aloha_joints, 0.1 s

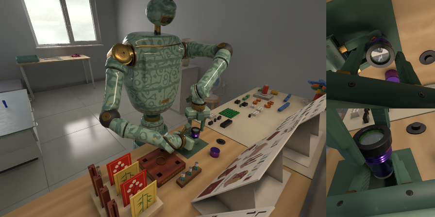R joints 33 32 -50 83 -87 65 -105, 434 -47 26, -4 93 -37, 100 4 -1, 37. L joints 104 -3 -122 87 -99 68 -145, 432 -42 81, 1 0 -100, 52 86 0, 56. Torso joints 319. Base. Camera 824 -609 533, -67 59 -45, 66 76 1
[1.817, -0.046, -2.133, 1.511, -1.736, 1.189, -2.531, 0.51, 0.580, 0.560, -0.866, 1.451, -1.513, 1.128, -1.826, 0.34, 0.319, 0.000, 0.000, 0.000]

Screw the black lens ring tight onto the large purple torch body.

[1.817, -0.047, -2.133, 1.509, -1.737, 1.189, -2.531, 0.53, 0.579, 0.560, -0.864, 1.449, -1.509, 1.132, -1.830, 0.25, 0.319, 0.000, 0.000, 0.000]
